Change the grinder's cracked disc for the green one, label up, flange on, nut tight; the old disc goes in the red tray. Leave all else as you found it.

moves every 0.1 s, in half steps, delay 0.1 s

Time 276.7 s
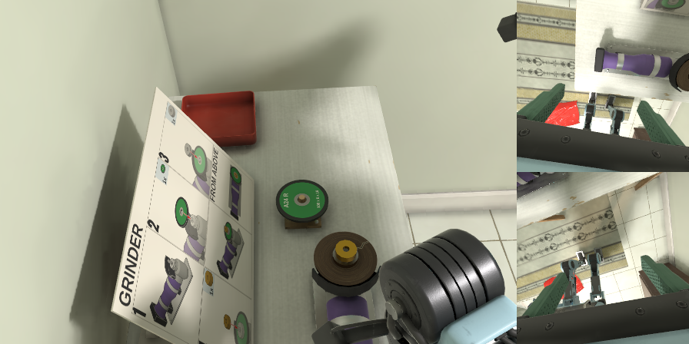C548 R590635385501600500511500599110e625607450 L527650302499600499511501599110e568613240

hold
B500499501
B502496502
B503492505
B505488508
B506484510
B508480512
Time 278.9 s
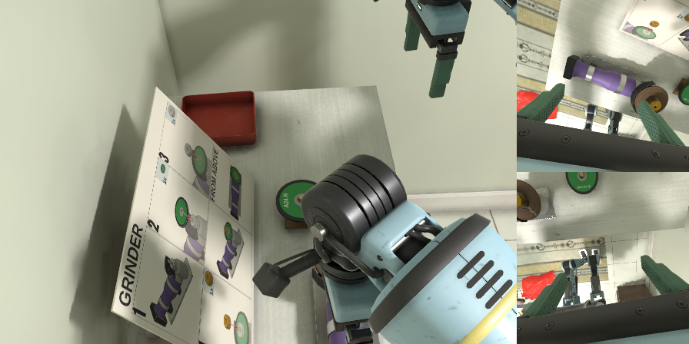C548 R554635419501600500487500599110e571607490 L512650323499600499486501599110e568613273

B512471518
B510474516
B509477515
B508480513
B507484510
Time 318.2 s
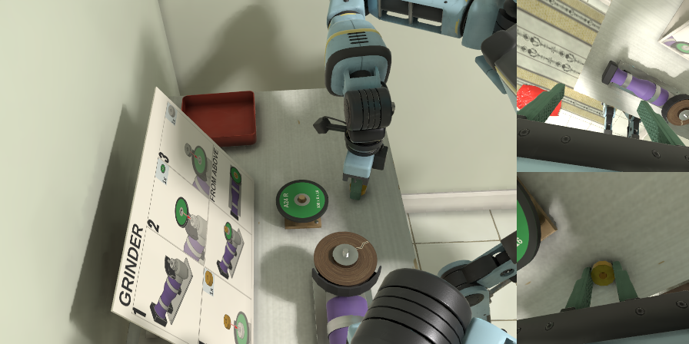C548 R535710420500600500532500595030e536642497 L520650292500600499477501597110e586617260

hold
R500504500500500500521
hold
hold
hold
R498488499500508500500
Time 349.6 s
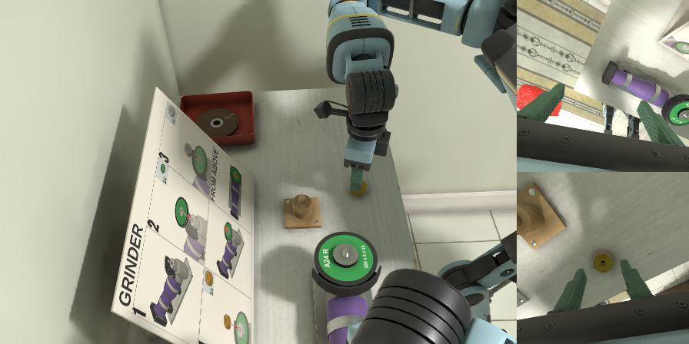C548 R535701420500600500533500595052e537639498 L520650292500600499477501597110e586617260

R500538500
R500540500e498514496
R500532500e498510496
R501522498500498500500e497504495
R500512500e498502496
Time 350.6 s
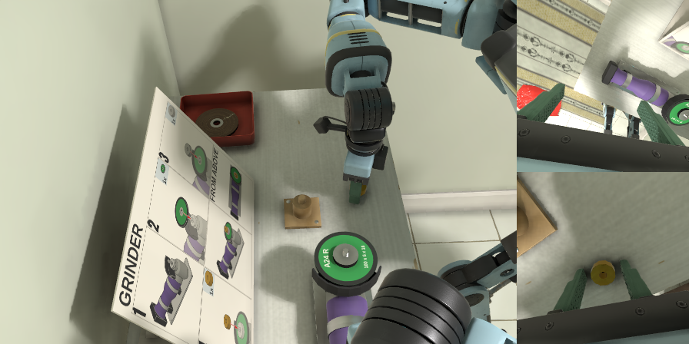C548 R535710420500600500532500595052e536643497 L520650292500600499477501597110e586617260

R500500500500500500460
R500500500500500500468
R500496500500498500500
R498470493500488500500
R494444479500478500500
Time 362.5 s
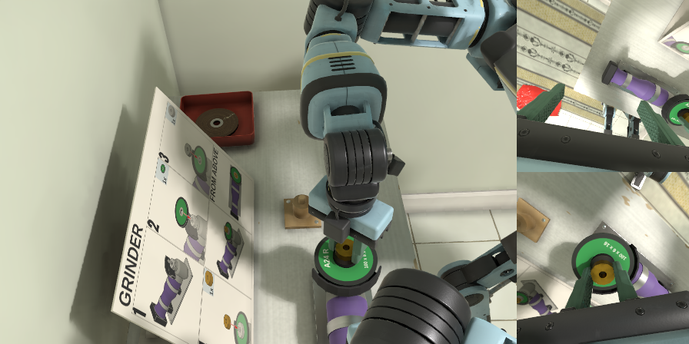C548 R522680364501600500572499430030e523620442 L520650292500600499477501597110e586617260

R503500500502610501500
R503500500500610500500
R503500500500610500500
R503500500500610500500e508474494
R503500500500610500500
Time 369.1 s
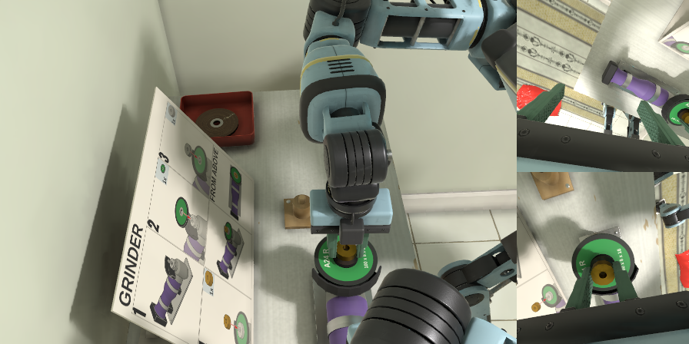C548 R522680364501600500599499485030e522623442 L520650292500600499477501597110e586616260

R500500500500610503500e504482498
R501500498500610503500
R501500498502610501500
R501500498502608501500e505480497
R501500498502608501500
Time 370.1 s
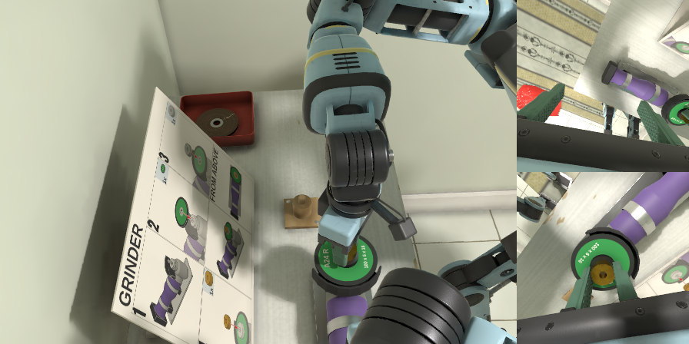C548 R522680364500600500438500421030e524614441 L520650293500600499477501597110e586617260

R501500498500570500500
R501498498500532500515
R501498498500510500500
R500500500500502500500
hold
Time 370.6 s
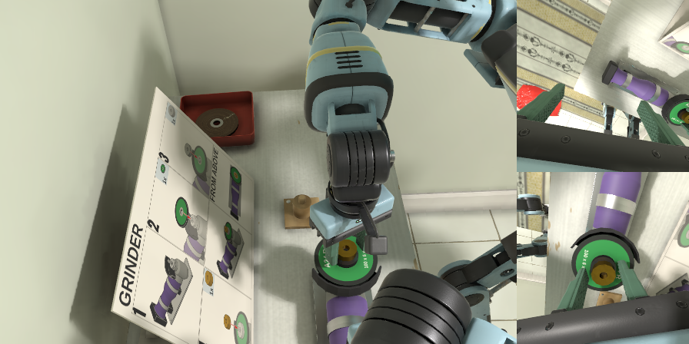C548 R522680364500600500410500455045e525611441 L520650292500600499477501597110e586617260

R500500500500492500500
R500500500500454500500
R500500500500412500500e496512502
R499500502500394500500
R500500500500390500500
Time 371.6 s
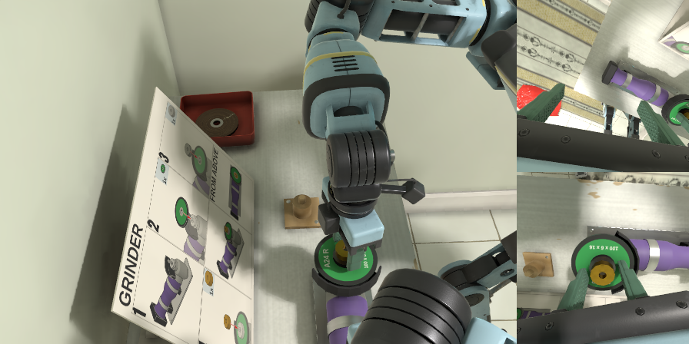C548 R522680364500600500537500407045e523618442 L520650292500600499477501597110e586617260

R500500500500390500500
R500500500500390500500
R500500500500390500500
R499500502502390501500
R500500500502390501500
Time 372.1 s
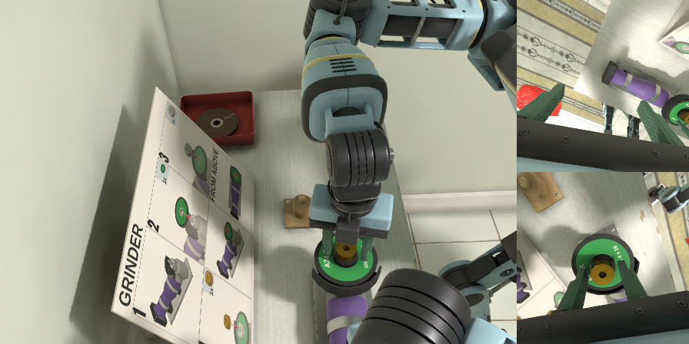C548 R522680364500600500599500486045e522622442 L520650292500600499477501597110e586617260

R500502500501392498500e498508499
R500500500501390498500
R500500500500390500500
R500502500500390500500
R500500500500390500500
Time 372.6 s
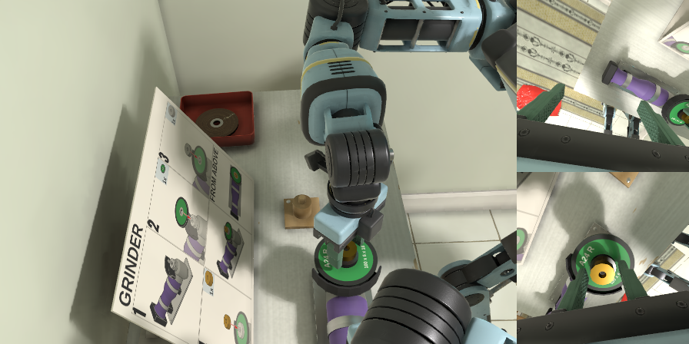C548 R522680364500600500561500579045e522626442 L520650292500600499477501597110e586616260

R500500500500390500500
R500500500502392501500e500502497
R500500500502392501500
R500500500501390498500
R500500500501390498500
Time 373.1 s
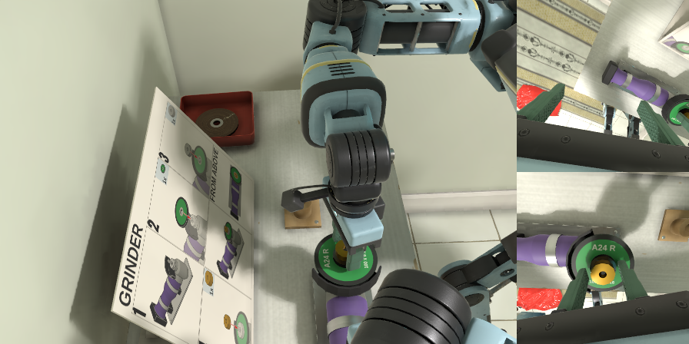C548 R522680364500600500463500593045e521628442 L520650292500600499477501597110e586617260

R500500500500390500500
R500502500500396500500
R500500500502430501500
R500500500502468501500
R500500500500490500500
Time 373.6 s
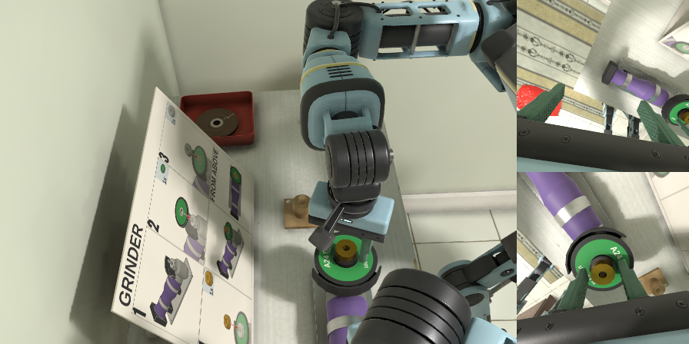C548 R522680364500600500406500534045e521631442 L520650292500600499477501597110e586617260

hold
hold
R500500500500500500460
R500500500500500500460
R500500500500500500460
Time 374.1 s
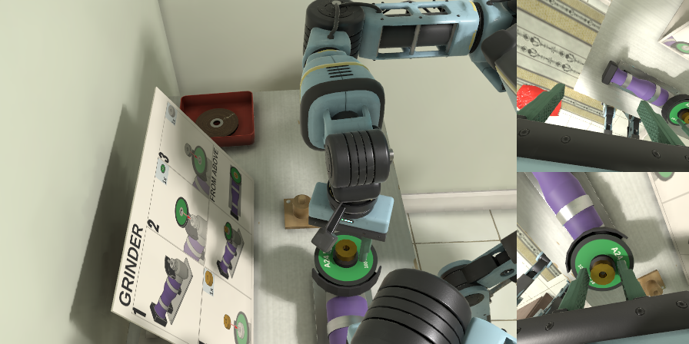C548 R522680364500600500405500532036e521631442 L520650292500600499477501597110e586617260

R500500500500500500468
hold
hold
R500500500500544500500e501488498
R500500500500588500500
R500500500500602500500
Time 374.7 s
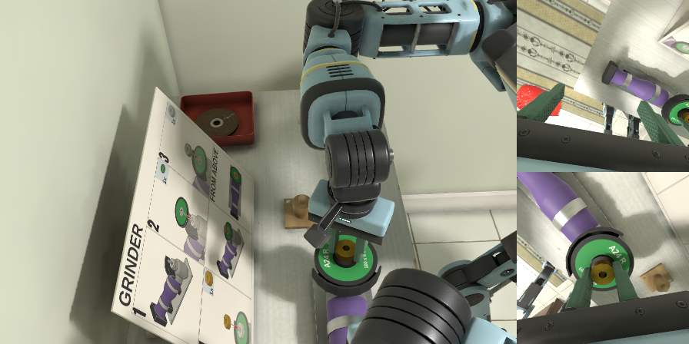C548 R522680364500600500415500553030e521630442 L520650292500600499477501597110e586616260

R500500500500602500500
R500500500499604502500
R500500500499604502500e501488498
R500500500499604502500
R500500500499604502500
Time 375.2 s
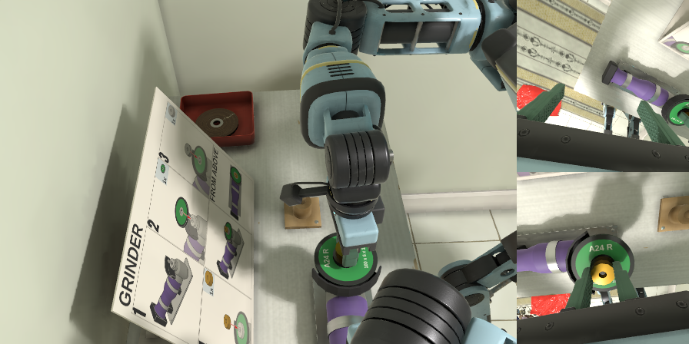C548 R522680364500600500497500600030e521628442 L520650292500600499477501597110e587616260

R500500500499604502500
R500500500499602502500e500488503
R500500500499604502500
R500500500499604502500
R500500500499602502500e503484500
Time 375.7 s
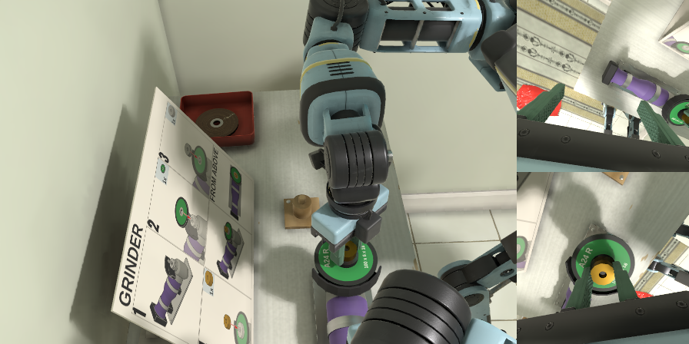C548 R522680364501600500582499557030e522626442 L520650292500600499477501597110e586617260

R500500500499604502500
R500500500500604503500
R500500500500604503500
R500500500500602503500
R500500500500602503500e504480501
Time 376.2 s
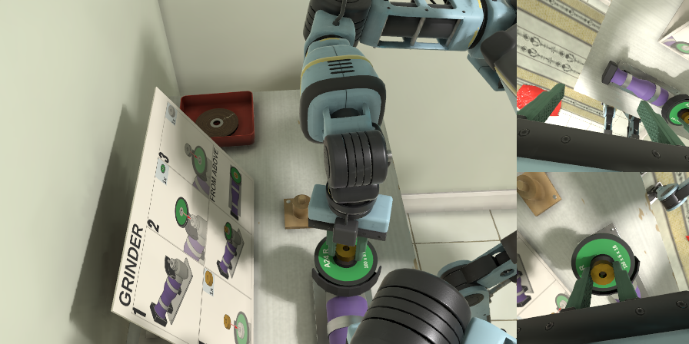C548 R522680364501600500593499463030e522623442 L520650292500600499477501597110e586617260

R502500501500604503500
R502500501500604503500
R503500500500602500500
R503500500500604500500
R503500500500604500500e505480497
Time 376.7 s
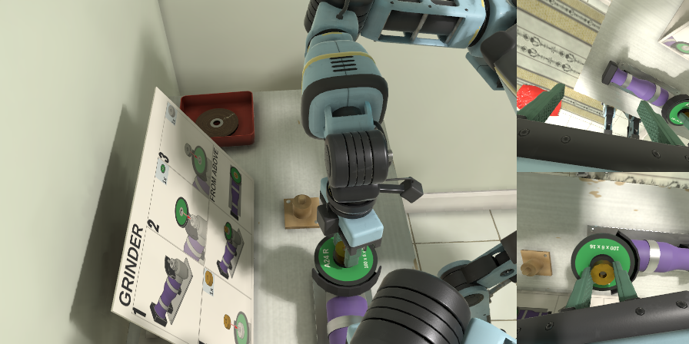C548 R522681364500600500521500402030e523619442 L520650292500600499477501597110e586617260

R503500500500604500500
R503500500500604500500
R501500498500604500500
R501500498500604500500
R501500498500596500500e508476497
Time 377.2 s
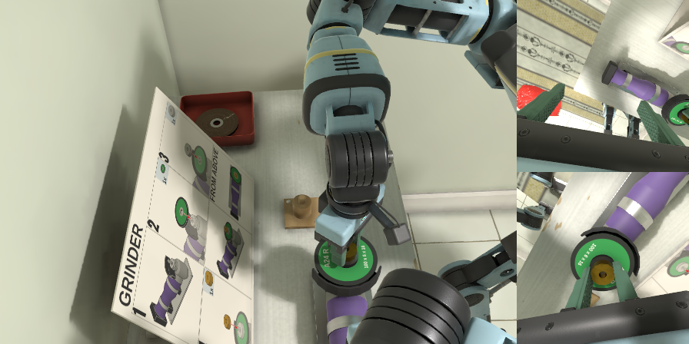C548 R522681364500600500429500429030e524614441 L520650293500600499477501597110e586617260

R501500498500564500500
R501500498500530500515
R501498498500512500500
hold
R500500500
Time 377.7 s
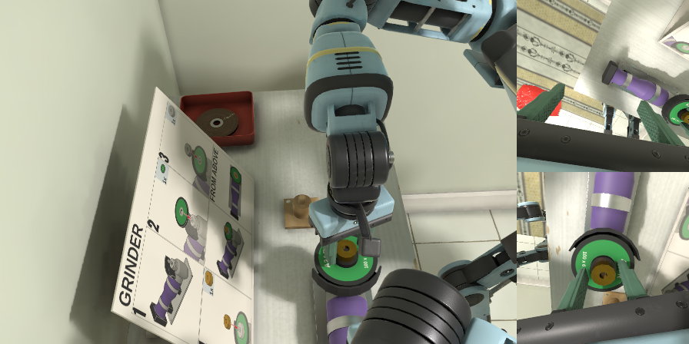C548 R522680364500600500407500464045e526611441 L520650292500600499477501597110e586617260

R500500500500492500500
R500500500500452500500
R500500500500412500500
R500502500500394500500
R499500502500390500500
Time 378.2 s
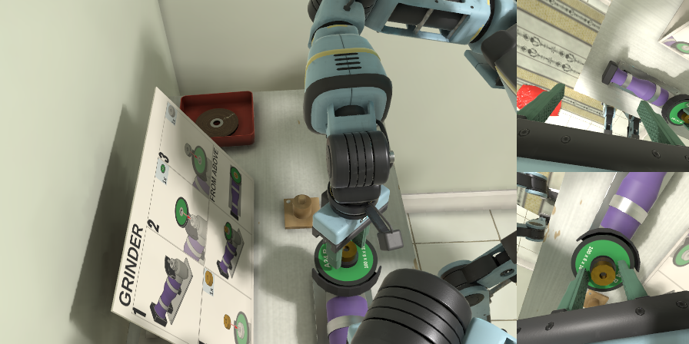C548 R522680364500600500432500427045e525613441 L520650292500600499477501597110e586617260

R499500502500390500500
R500500500500392500500
R500502500500392500500e497510500
R500500500500390500500
R500500500500390500500
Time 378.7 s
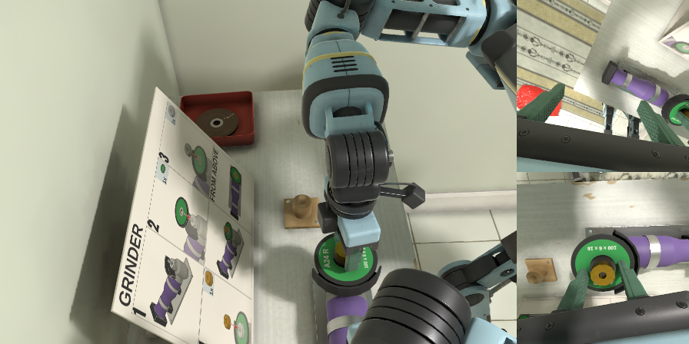C548 R522681364500600500529500404045e523618442 L520650292500600499477501597110e586617260

R500500500500390500500
R500500500502392501500
R500500500502392501500
R500500500500390500500
R500500500500390500500
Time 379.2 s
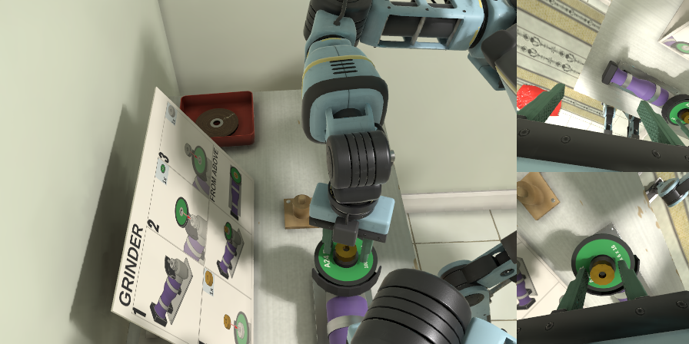C548 R522680364500600500597500477045e522622442 L520650292500600499477501597110e586617260

R499500502500390500500e498508499
R500500500501390498500
R500500500501390498500
R500502500500390500500
R500500500500390500500
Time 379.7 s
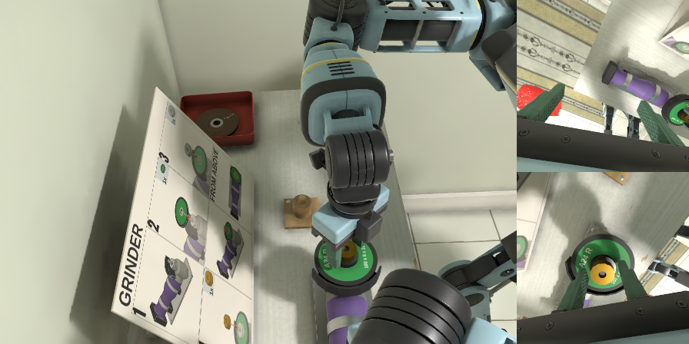C548 R522680364500600500568500573045e522626442 L520650292500600499477501597110e586617260

R500500500500392500500e500502497
R500502500500390500500
R500500500500396500500
R500500500502424501500
R498500499502458501500
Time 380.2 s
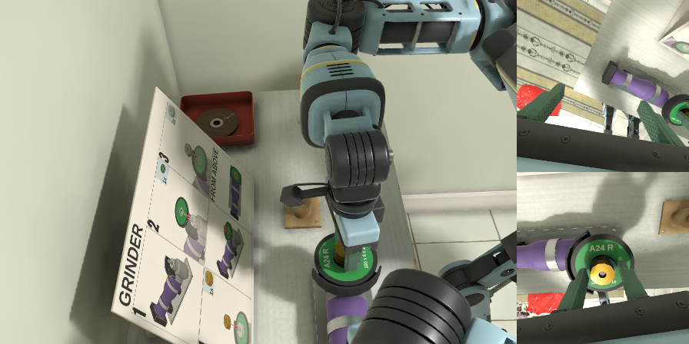C548 R522681364500600500476500597045e521628443 L520650292500600499477501597110e587616260

R500500500500482500500
R500500500
hold
R500500500500500500460
R500500500500500500460
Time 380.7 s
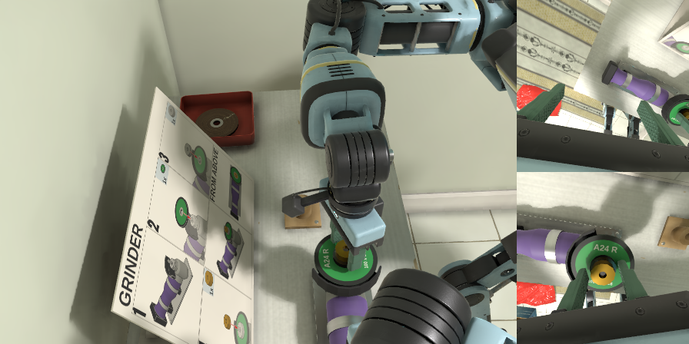C548 R522681364500600500464500593044e521629442 L520650292500600499477501597110e587616260

R500500500500500500463
hold
hold
hold
R500500500500544500500
R500500500500586500500
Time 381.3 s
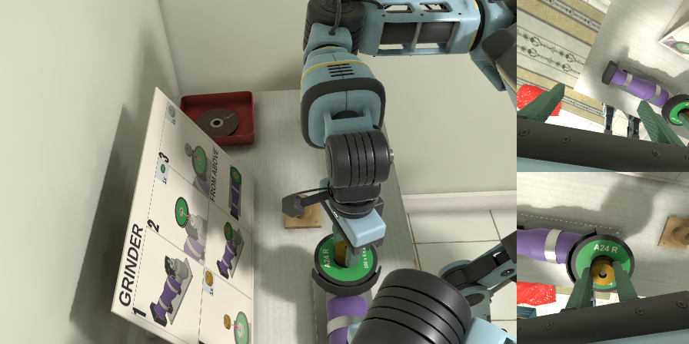C548 R522681364500600500467500595030e521629442 L520650292500600499477501597110e587616260

R500500500500598500500
R500500500500598500500e501488498
R500500500500600500500
R500500500500600500500
R500500500497600500500
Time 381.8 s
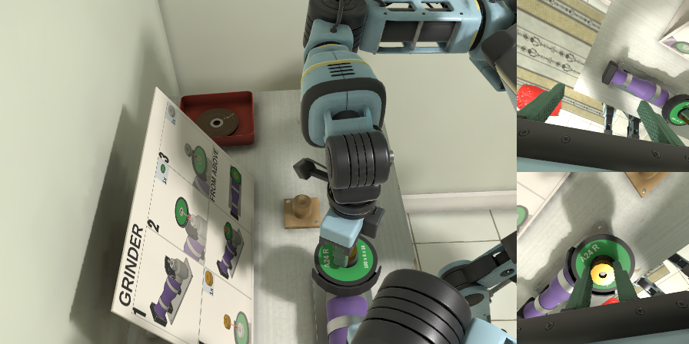C548 R522681364500600500557500582030e522627442 L520650292500600499477501597110e586617260

R500500500497600500500e500488503
R500500500499600502500
R500500500499600502500
R500500500499600502500e503486500
R500500500499600502500
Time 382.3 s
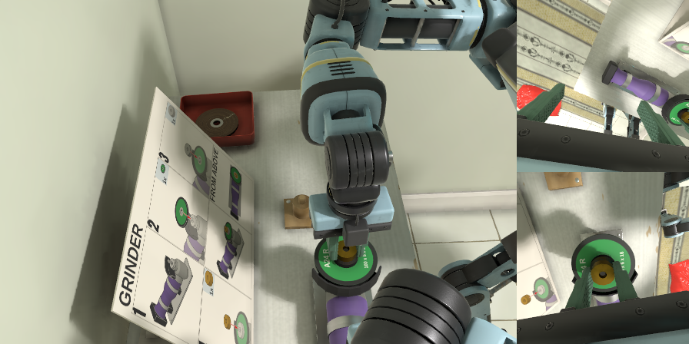C548 R522681364500600500600500501030e522624442 L520650292500600499477501597110e587616260

R500500500499598502500
R500500500499598502500
R501500498499600502500e504480498
R501500498499600502500
R501500498499600502500
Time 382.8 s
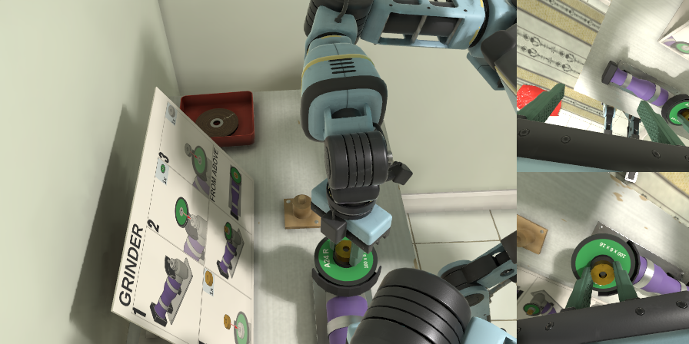C548 R522681364501600500559500419030e523621442 L520650293500600499477501597110e586617260

R501500498499600502500
R501500498499600502500
R501500498499598502500
R501500498499592502500e506480500
R501500498499584502500
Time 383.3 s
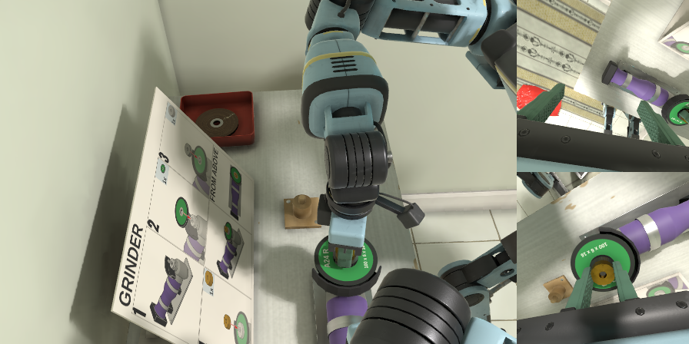C548 R522681364501600500469500405030e524617442 L520650292500600499477501597110e586617260

R501500498499572502500
R501500498499564502500
R501500498499556502500
R501500498499550502500
R501500498499544502500
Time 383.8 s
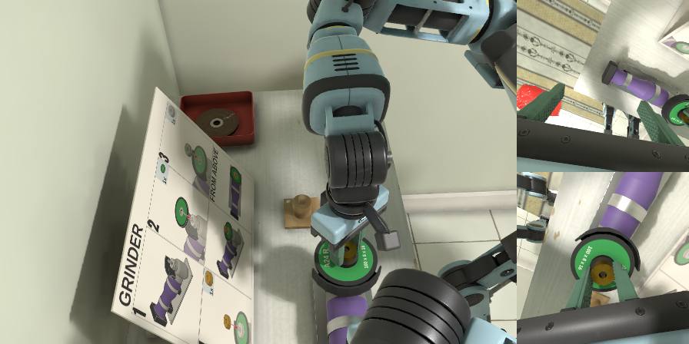C548 R522681364501600500421500439030e525614441 L520650292500600499477501597110e586617260

R501498498500536500500
R500498500500524500500
hold
hold
R502498501500504500528
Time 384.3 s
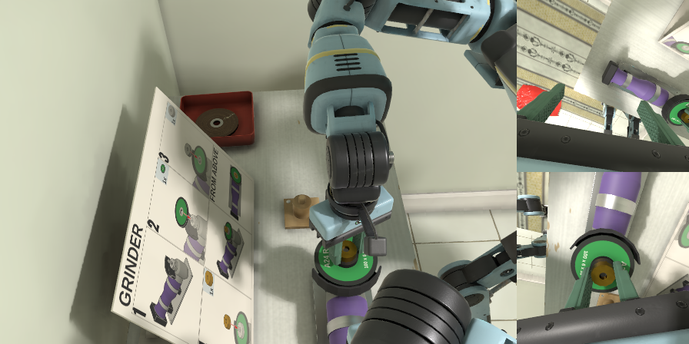C548 R522681364500600500410500456032e525613441 L520650292500600499477501597110e586617260

hold
hold
hold
R498496499500500500540
R499472502500500500540
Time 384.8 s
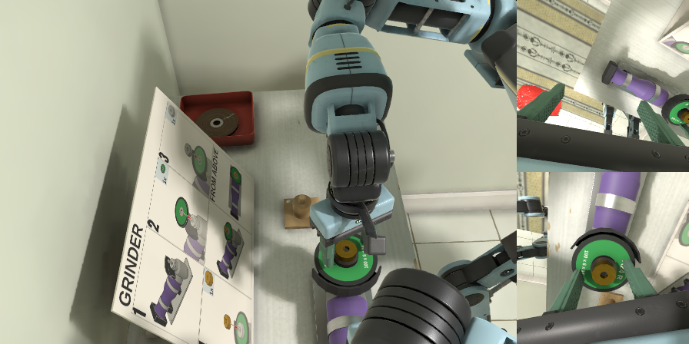C548 R522681364500600500410500457067e525613441 L520650292500600499477501597110e586617260

R500444503500500500536
R508422512
R518416526e519450527
R524424539e519454540
R528438547
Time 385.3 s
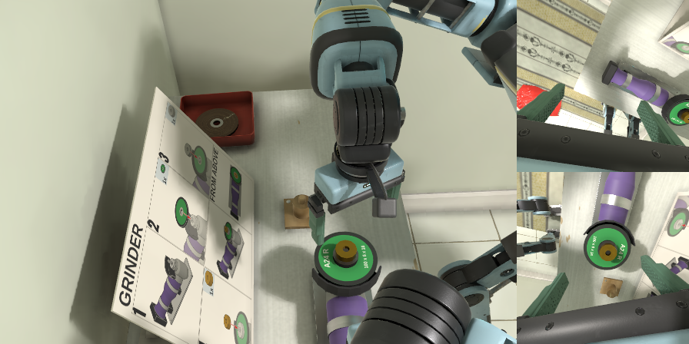C548 R525663368500600500410500457110e528604445 L520650292500600499477501597110e586617260

R526452543
R520466532
R511482518
hold
hold
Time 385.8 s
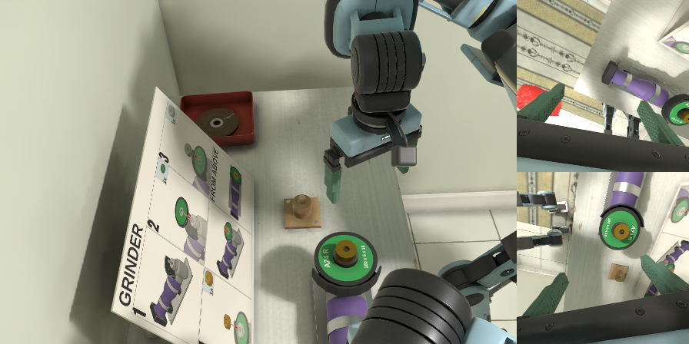C548 R530653377500600500410500457110e531598455 L520650292500600499477501597110e586617260

hold
hold
hold
hold
hold
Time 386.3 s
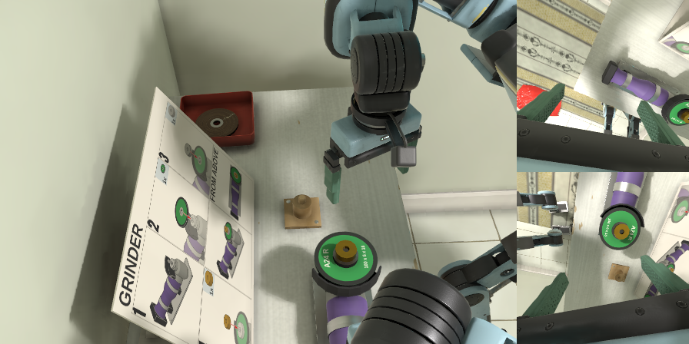C548 R530653377500600500410500457110e531598455 L520650292500600499477501597110e586617260

hold
hold
